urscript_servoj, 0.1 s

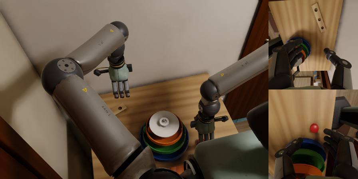R joints 90 12 -121 109 -59 -10 5, 393 -36 79, 0 1 -100, -100 1 0, 60, tips 0 -39 144, 23 37 146, 0 39 146, -23 37 147. L joints 112 32 -124 84 -71 21 -49, 603 256 265, -1 0 -100, 99 -15 -1, 62, tips 0 40 145, 23 -39 147, 0 -39 147, -23 -38 147. Torso joints 915. Base. Camera -56 273 1101, 60 -6 -80, -21 -97 -8
servoj([1.5714, 0.2100, -2.1196, 1.9101, -1.0348, -0.1780, 0.0889]) # right
rq_move(134) # right
set_thumb([0.000, -0.039, 0.144]) # right
set_index([0.023, 0.037, 0.146]) # right
set_middle([0.000, 0.039, 0.146]) # right
set_ring([-0.023, 0.037, 0.147]) # right
servoj([1.9578, 0.5599, -2.1621, 1.4685, -1.2358, 0.3631, -0.8516]) # left
rq_move(129) # left
set_thumb([0.000, 0.040, 0.145]) # left
set_index([0.023, -0.039, 0.147]) # left
set_middle([0.000, -0.039, 0.147]) # left
set_ring([-0.023, -0.038, 0.147]) # left
set_torso([0.915])
set_base([0.000, 0.000, 0.0000])

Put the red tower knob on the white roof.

servoj([1.5467, 0.2169, -2.1608, 1.9051, -1.0007, -0.2115, 0.0648]) # right
set_index([0.023, 0.038, 0.146]) # right
set_middle([0.000, 0.039, 0.147]) # right
set_ring([-0.023, 0.038, 0.146]) # right
set_thumb([0.000, 0.041, 0.145]) # left
set_index([0.023, -0.038, 0.147]) # left
set_ring([-0.023, -0.039, 0.147]) # left
set_base([0.000, 0.000, -0.0004])
